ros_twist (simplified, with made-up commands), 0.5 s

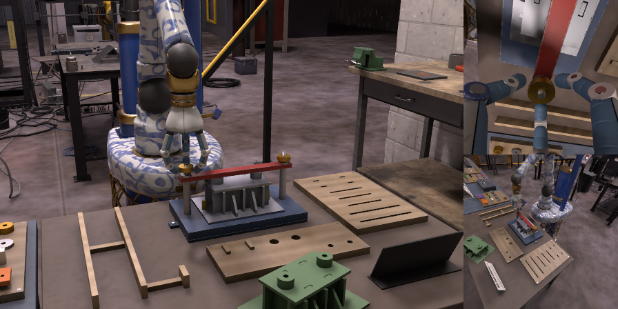R 392 -3 976, 0 0 -100, 96 -28 0, 42, tips 0 -29 147, 25 14 147, -25 14 147. Base. Camera 1465 -283 1388, -89 33 -33, 35 94 0

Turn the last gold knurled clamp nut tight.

twist: {linear: {x: 0.000, y: -0.001, z: -0.001}, angular: {x: 0.00, y: -0.01, z: 2.07}}
gripper: {position: 0.042}
thumb: {thumb_x: 0.000, thumb_y: 0.000, thumb_z: 0.000}
index: {index_x: 0.000, index_y: 0.000, index_z: 0.000}
middle: {middle_x: 0.000, middle_y: 0.000, middle_z: 0.000}
cmd_vel: {linear: {x: 0.000, y: 0.000}, angular: {z: 0.000}}
